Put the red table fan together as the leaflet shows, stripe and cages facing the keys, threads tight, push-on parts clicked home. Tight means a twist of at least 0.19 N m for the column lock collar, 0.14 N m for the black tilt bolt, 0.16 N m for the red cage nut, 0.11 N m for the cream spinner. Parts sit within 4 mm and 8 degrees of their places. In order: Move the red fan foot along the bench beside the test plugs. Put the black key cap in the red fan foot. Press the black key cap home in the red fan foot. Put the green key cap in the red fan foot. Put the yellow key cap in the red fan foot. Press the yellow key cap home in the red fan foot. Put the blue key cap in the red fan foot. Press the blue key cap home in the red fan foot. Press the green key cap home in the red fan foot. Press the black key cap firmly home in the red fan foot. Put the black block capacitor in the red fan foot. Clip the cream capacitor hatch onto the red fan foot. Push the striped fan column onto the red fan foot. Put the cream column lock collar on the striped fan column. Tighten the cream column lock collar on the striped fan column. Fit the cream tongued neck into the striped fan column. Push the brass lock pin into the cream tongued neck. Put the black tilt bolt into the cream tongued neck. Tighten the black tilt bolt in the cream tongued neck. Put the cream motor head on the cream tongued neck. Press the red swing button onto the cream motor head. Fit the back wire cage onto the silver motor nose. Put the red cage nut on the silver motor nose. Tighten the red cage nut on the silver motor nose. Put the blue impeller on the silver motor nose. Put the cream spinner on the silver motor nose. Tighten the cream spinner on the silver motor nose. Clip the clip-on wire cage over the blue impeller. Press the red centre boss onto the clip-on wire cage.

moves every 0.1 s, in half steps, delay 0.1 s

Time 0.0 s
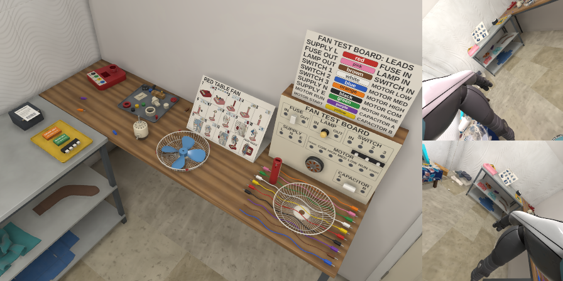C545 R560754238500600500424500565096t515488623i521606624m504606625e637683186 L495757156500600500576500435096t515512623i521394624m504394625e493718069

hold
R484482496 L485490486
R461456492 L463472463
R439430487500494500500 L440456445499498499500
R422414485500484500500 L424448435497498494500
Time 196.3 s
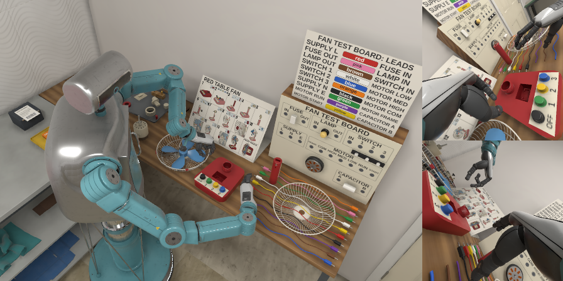C545 R548799470530570564489435576096t515488623i521606624m504606625e472770404 L502785517507600499405506470012t515472624i515434625m507457574e455725583

L477462620495484523500e411460582
L473468621495484523500e408464568
L468472620498484523500
L465476620499482521500
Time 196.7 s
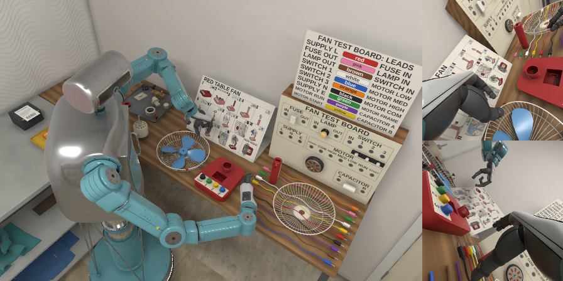C545 R548799469530570564489435576096t515488623i521606624m504606625e472770404 L495777543490599495409489459014t515474625i515432625m507457574e435718599

L463482620499482518500
L458488619501482517500
L454490618504480517500
L451494615505480515500
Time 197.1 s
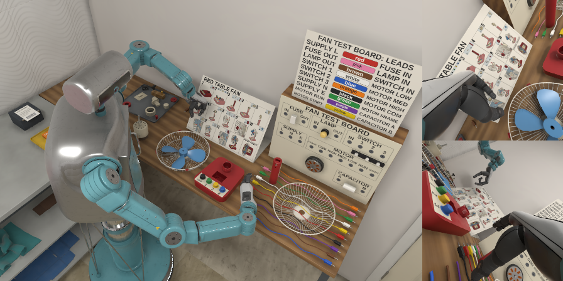C545 R548799470530570564489435576096t515488623i521606624m504606625e472770404 L486773569478597492418477448014t515474625i515432625m507457574e416716605

L452498608505480513500
L455500600506482511500
L453504593506482511500
L452508591506482508500
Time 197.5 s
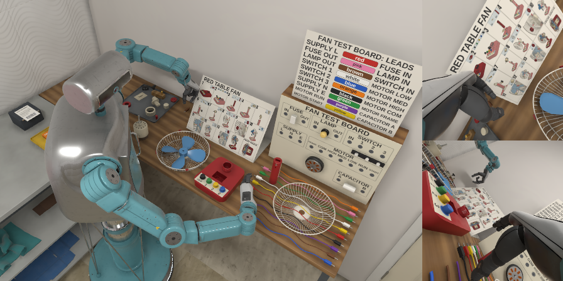C545 R548799469530570564489435576096t515488623i521606624m504606625e472770404 L476773592470595491429472436014t515474625i515432625m507457574e402716606

L449508591507482507500
L447510590509480505500
L443512589509478502500
L440516589509478502500
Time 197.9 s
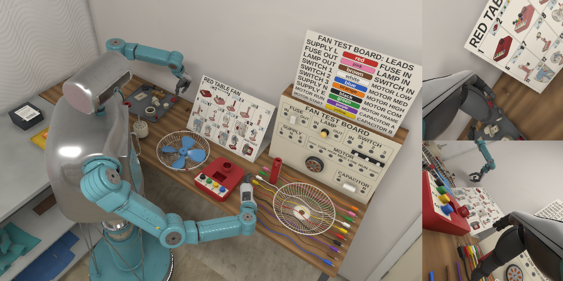C545 R548799469530570564489435576096t515488623i521606624m504606625e472770404 L464775611467594491440472425014t515474625i515432625m507457574e391715606

Re500498500 L437520592510478501500e453504492
L433522593511476500500
L434524586510476498500
L437526578510476498500
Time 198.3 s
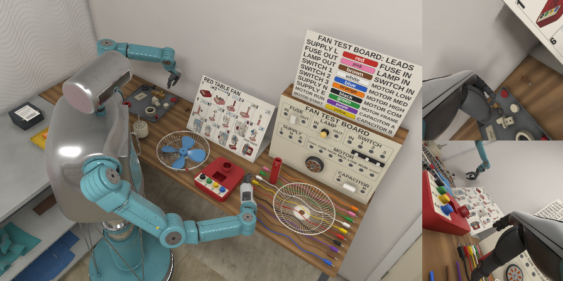C545 R548799469530570564489435576096t515488623i521606624m504606625e472770404 L450779631468595492455477414014t515474625i515432625m507457574e381716604

L441524570510478495500
L443522565510480495500
L446524559508480494500
L448526553508480494500e481504494
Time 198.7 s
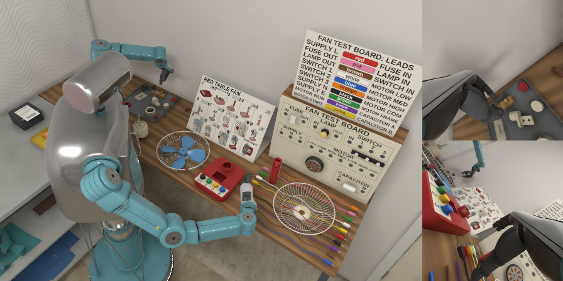C545 R548799469530570564489435576096t515488623i521606624m504606625e472770404 L438785646472596493469484406014t515474625i515432625m507457574e376715602

L447526552508480494500e480506492
L448526550507480493500e486508495
L447528549508478491500
L448530547509476490500
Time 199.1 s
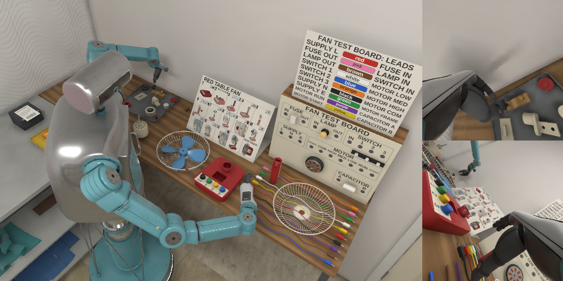C545 R548799469530570564489435576096t515488623i521606624m504606625e472770404 L426790657478597494483490402014t515474625i515432625m507457574e373716601

L448532545508476488500
L447534543507476487500
L447538540508474486500
L451538536509472484500
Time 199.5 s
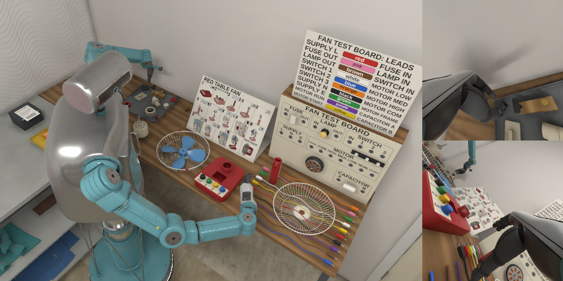C545 R548799469530570564489435576096t515488623i521606624m504606625e472770404 L415798667488599496501496400014t515474625i515432625m507457574e372717600

L464532524508474486500
L479524514505480488500
L490516507504488493500
L496508504503494494500
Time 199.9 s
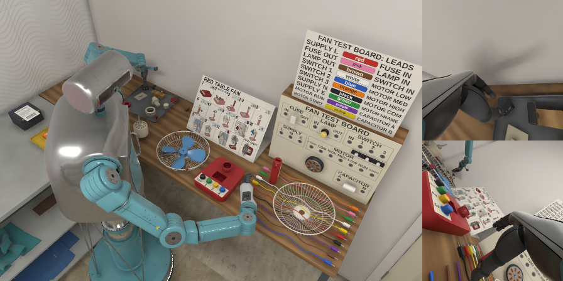C545 R548799469530570564489435576096t515488623i521606624m504606625e472770404 L409804672498600499518500402014t515474625i515432625m507457574e373718601

hold
L499500499
hold
L500500500
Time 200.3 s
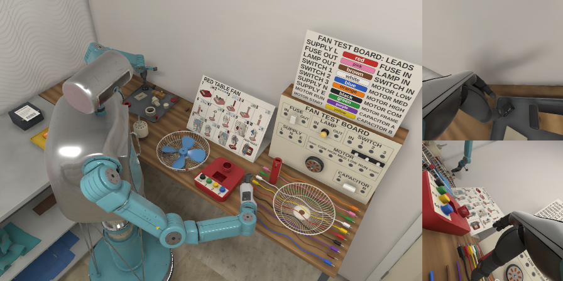C545 R548799469530570564489435576096t515488623i521606624m504606625e472770404 L409805672500600500520500402014t515474625i515432625m507457574e372719600

hold
hold
L500520500
L500538500
L501540499
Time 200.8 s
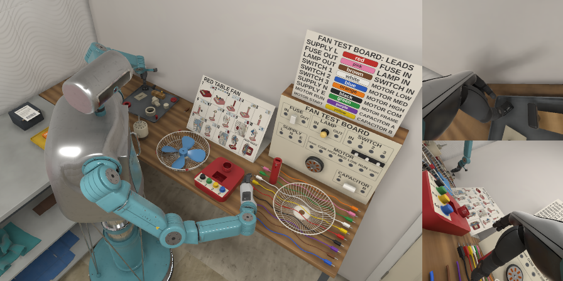C545 R548799469530570564489435576096t515488623i521606624m504606625e472770404 L409809672500600500519500402014t515474625i515432625m507457574e375719601

L501532499e530496511
L499520499
hold
hold
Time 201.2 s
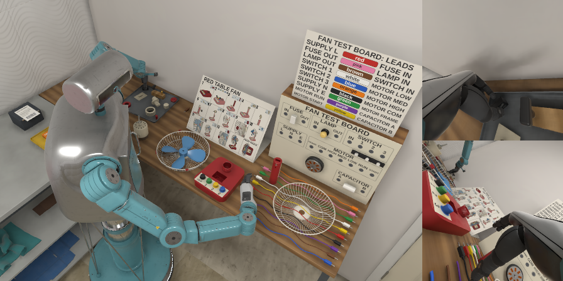C545 R548799469530570564489435576096t515488623i521606624m504606625e472770404 L409814672500600500520500402014t515474625i515432625m507457574e379719603

hold
Lt500493500i500504500
hold
Lt500494500i500504500
Lt499495500i500505500
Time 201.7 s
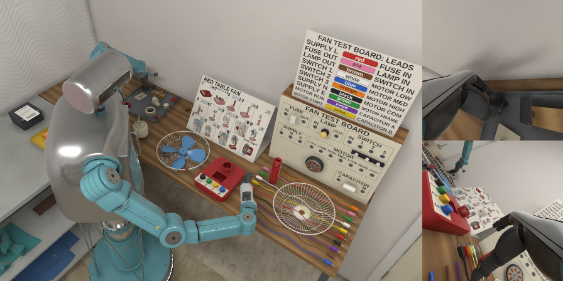C545 R548799470530570564489435576096t515488623i521606624m504606625e472770404 L409814672500600500520500402007t515468625i515436625m507457574e379719603

Lt499495500
Lt500495500i501505500
Lt501497499i501503499
Lt501494498i501507498m500500498
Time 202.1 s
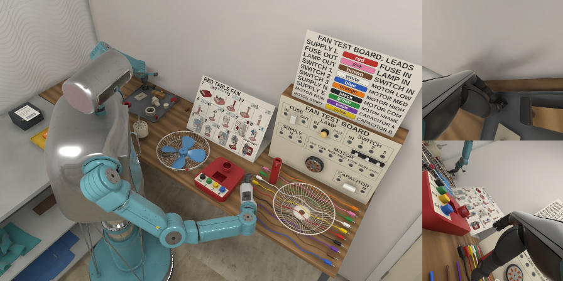C545 R548799469530570564489435576096t515488623i521606624m504606625e472770404 L409813672500600500520500402003t515465625i516438626m507457574e379719603

Lt501493497m500500497
Lt501492497i501507498m500500497
Lm500500497
Lm500500497
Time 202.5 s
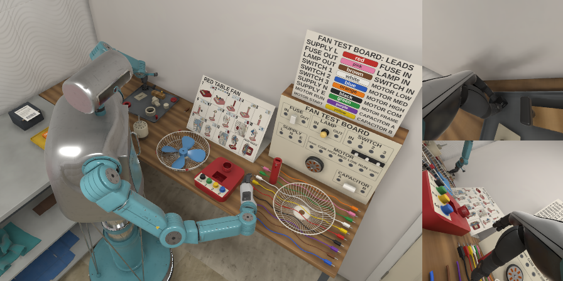C545 R548799469530570564489435576096t515488623i521606624m504606625e472770404 L408814672500600500520500402002t515465624i516439625m507456571e379719603

hold
L500494500m500500497
L500484500
L500478500m500500497
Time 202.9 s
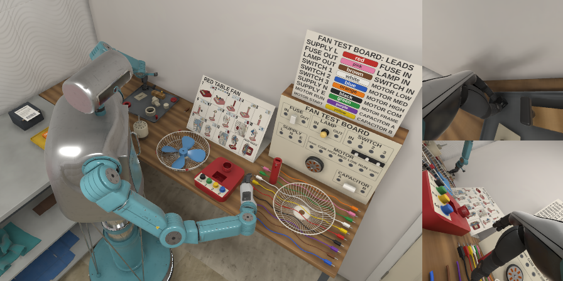C545 R548799470530570564489435576096t515488623i521606624m504606625e472770404 L409813672500600500519500402002t515465624i516439626m507456567e378718603

L500478500
L500482500
L500490500
L500496500
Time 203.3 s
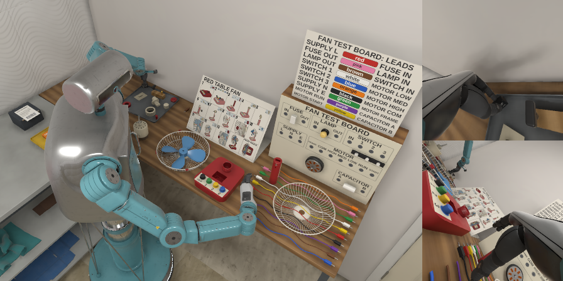C545 R548799469530570564489435576096t515488623i521606624m504606625e472770404 L409808672500600500519500402002t515465624i516439626m507456565e375718602

L500498500
hold
hold
L513480495503508503500
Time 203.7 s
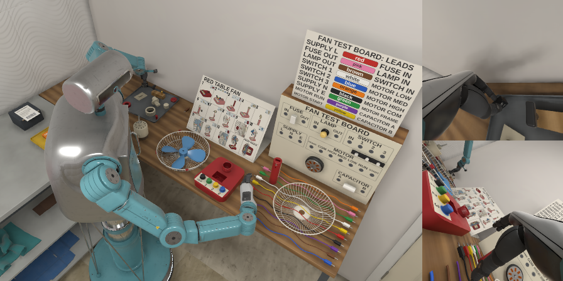C545 R548799469530570564489435576096t515488623i521606624m504606625e472770404 L409808672500600500520500402002t515465624i516439626m507456565e375718602

L527462492506514503500
L533456487509520502500
L538458486510522504500
L540460483509522505500
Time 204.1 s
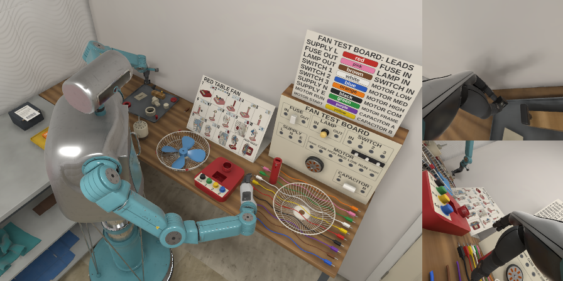C545 R548799469530570564489435576096t515488623i521606624m504606625e472770404 L415799670498600506506506400002t515465624i516439626m507456565e371716600

L539462481509520505500
L540464480509520505500
L540466477507520504500
L541468476506520505500
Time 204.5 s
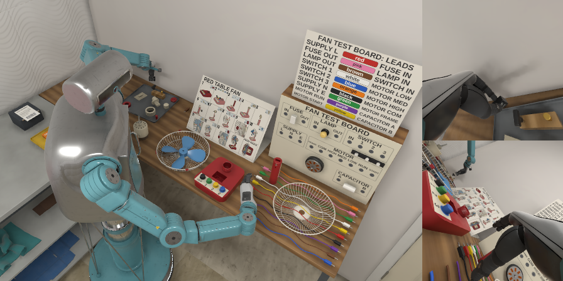C545 R548799469530570564489435576096t515488623i521606624m504606625e472770404 L424791666496599513490513401002t515465624i516439626m507456565e368714599

L541468473506518505500
L544468470507518504500
L545468468506518503500
L545468466504518504500
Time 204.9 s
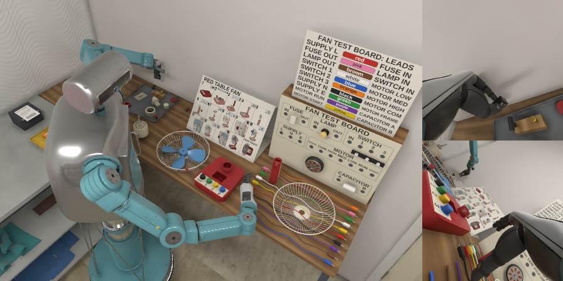C545 R548799469530570564489435576096t515488623i521606624m504606625e472770404 L433784659495598519477517404002t515464624i516439626m507456565e368713599

L548468463506518505500e506504503
L552468458506518505500
L552468455504518504500
L550470451504518504500
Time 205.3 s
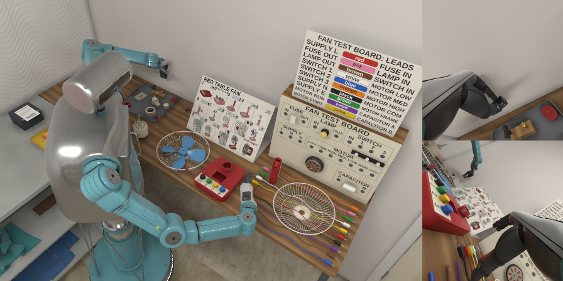C545 R548799469530570564489435576096t515488623i521606624m504606625e472770404 L444777651494597524463520409002t515464624i516439626m507456565e369713599

L552472450504518504500
L554474444503518506500
L558474437503518506500
L561474431503518506500
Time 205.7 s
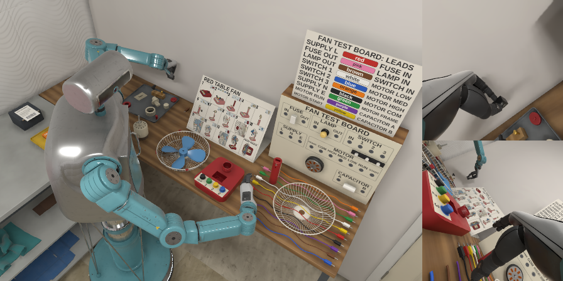C545 R548799470530570564489435576096t515488623i521606624m504606625e472770404 L455771639494596528451521416002t515464624i516439626m507456565e374713601

L562474427503516506500
L561480425502514504500
L555484425502514504500
L549486429500512503500
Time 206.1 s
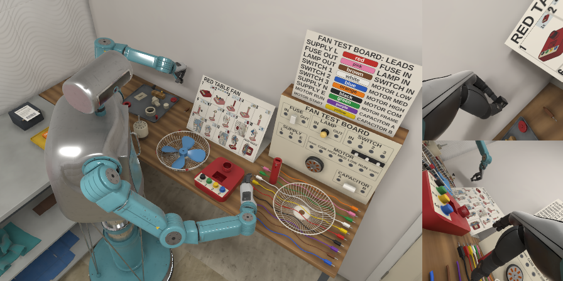C545 R548799469530570564489435576096t515488623i521606624m504606625e472770404 L468766623494595530440521422002t515464624i516439626m507456565e385714605

L547488431499510504500
L547492431499508504500t502494499i501508498m500499499
L545494430499508501500
L544496429499508501500
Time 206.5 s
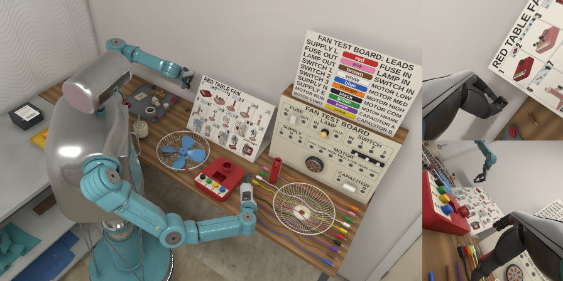C545 R548799470530570564489435576096t515488623i521606624m504606625e472770404 L478764608494595530435519426003t516465625i516440626m507456564e399716606

L538498435497506503500t500492498
L524500459
L508500486
hold
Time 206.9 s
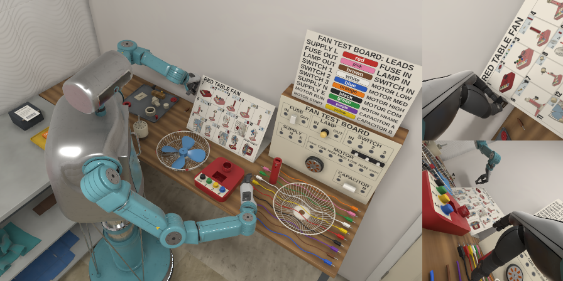C545 R548799469530570564489435576096t515488623i521606624m504606625e472770404 L484764599493595529433517428002t516465625i516440626m507455564e408718606

hold
L516502471497502500500e531496496
L533502438497504500500e562498492
L542504422497506500500e579502485
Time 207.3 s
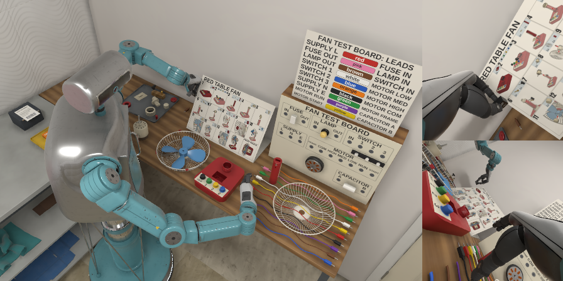C545 R548799470530570564489435576096t515488623i521606624m504606625e472770404 L487764592494596528432517429002t516465625i516440626m507455564e414717605

L542508416496504502500
L543512406493502502500
L545516395493502502500
L546520390492502500500
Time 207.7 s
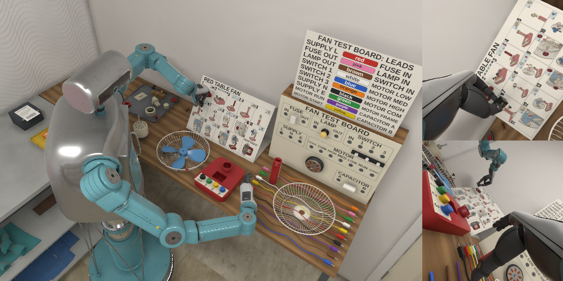C545 R548799470530570564489435576096t515488623i521606624m504606625e472770404 L496767572493597524430513430002t516465625i516440626m507455564e435720599

L545524386490502499500e597512439
L542528386490500499500e593492434
L539532387490498496500e589470427
L536536387490496496500e582466420
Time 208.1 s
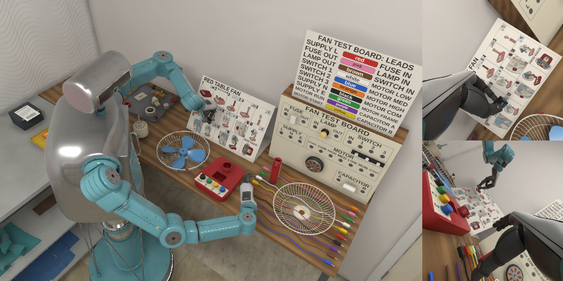C545 R548799470530570564489435576096t515488623i521606624m504606625e472770404 L505773547494598517430509429002t516465625i516440626m507455564e455719584

L534538390487496496500e570486415
L530542397487496496500e555516420
L526544404488496495500e544532426
L521542418490496496500e533534435
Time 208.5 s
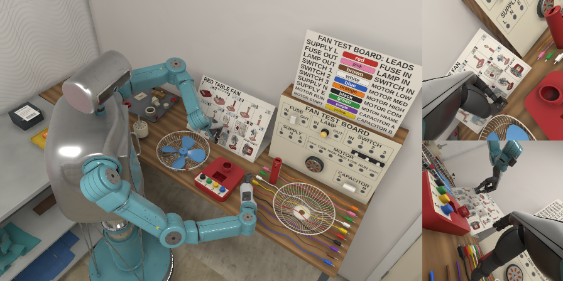C545 R548799470530570564489435576096t515488623i521606624m504606625e472770404 L512782524497600509433505426002t516465625i516440626m507455564e468720566

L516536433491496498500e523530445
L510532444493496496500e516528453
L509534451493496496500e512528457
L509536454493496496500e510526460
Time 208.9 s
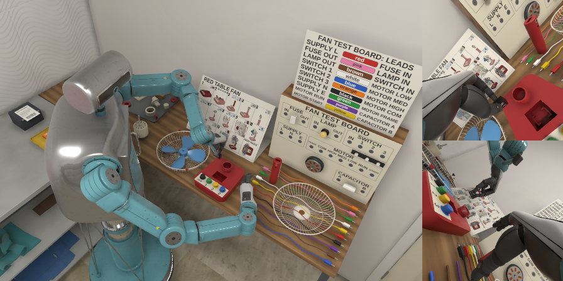C545 R548799469530570564489435576096t515488623i521606624m504606625e472770404 L515790511498600504436502423002t516465625i516440626m507455564e472726555

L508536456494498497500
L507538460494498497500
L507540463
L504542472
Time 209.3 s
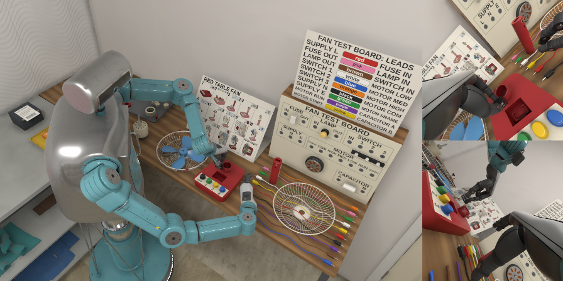C545 R548799470530570564489435576096t515488623i521606624m504606625e472770404 L517798502500600500437500422002t516465625i516440626m507455564e473732547

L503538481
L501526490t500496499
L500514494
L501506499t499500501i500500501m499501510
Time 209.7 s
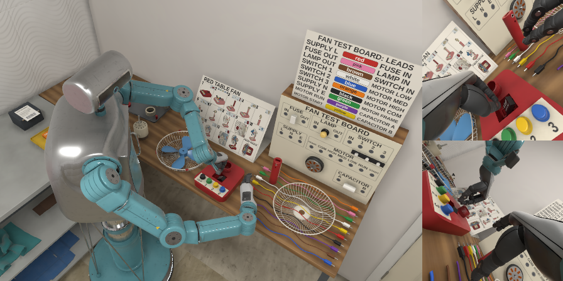C545 R548799470530570564489435576096t515488623i521606624m504606625e472770404 L517804499500600500437500422000t516459623i517446624m507455564e473736543

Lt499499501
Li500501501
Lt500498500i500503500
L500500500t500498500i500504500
